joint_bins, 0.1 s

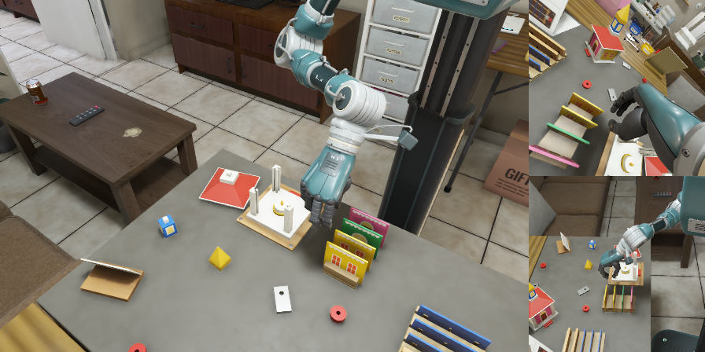R joints 12 24 -61 116 -6 -77 53, 373 35 872, -1 1 -100, 97 23 -1, 13, tips 16 35 123, 23 62 125, 6 63 124, -10 40 65, -21 39 58. Torso joints 840. Base. Camera 782 314 1425, -48 -55 -68, -75 67 -1

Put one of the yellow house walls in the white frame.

129 118 125 117 123 130 129 38 128 127 129 128 128 128 128 128 128 128 128 129 128 129 129 128 128 128 128
